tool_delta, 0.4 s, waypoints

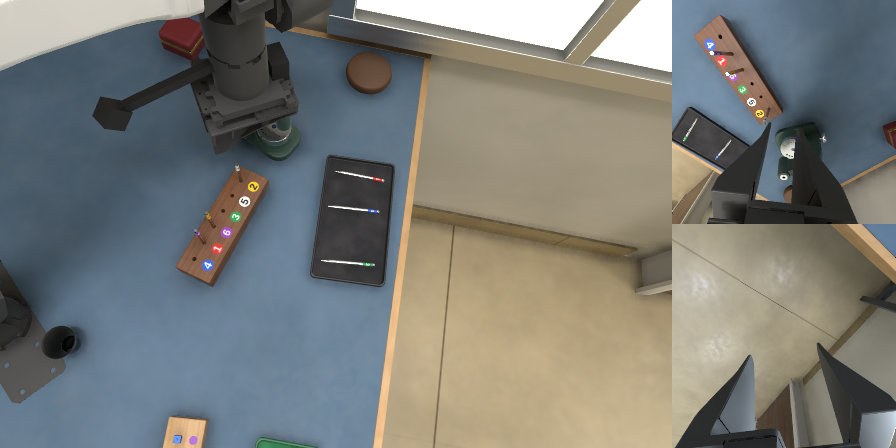R 264 493 -181, 0 100 3, -55 -2 84, 75. L -108 493 277, -1 100 -3, -40 2 92, 30. Camera 1372, 8 94 32, 100 -8 0

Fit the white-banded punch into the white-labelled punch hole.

L493486500502495553500
